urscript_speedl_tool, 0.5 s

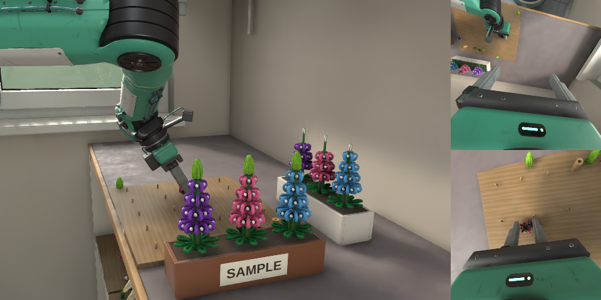R -89 326 943, 48 86 18, 36 -1 -93, 29. L -129 -73 1095, 0 100 0, -39 0 92, 110. Base. Camera 358, 1 25 97, 100 -2 0

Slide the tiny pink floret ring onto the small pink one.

speedl(in_tool([0.103, 0.056, -0.064, 0.00, 0.00, 0.00]), a=5) # right
rq_move(254) # right
speedl(in_tool([0.000, 0.000, 0.000, 0.00, 0.00, 0.00]), a=5) # left
rq_move(0) # left
set_base([0.000, 0.000, 0.000])
